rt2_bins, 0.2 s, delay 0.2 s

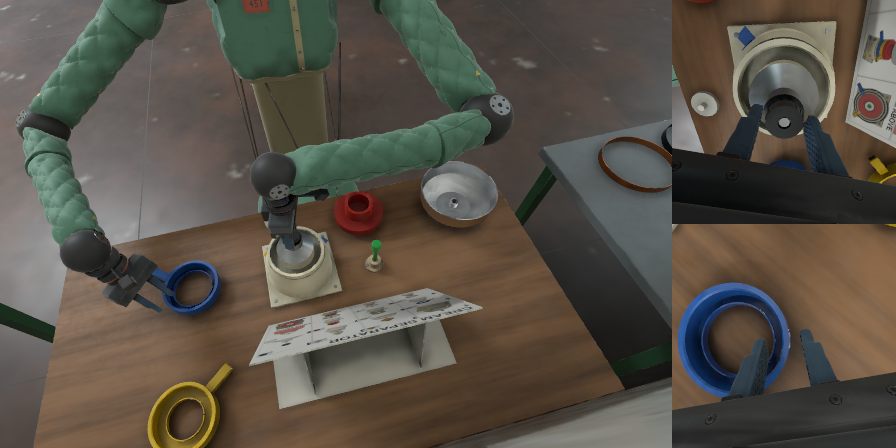R 733 -396 73, 25 38 -89, 84 -55 0, 35. L 678 -56 182, 0 0 -100, 98 -21 0, 45. Camera 1131 -1 895, -54 6 -84, 18 98 -4

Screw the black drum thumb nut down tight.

0 128 128 128 128 128 128 175 128 128 128 128 128 128 197
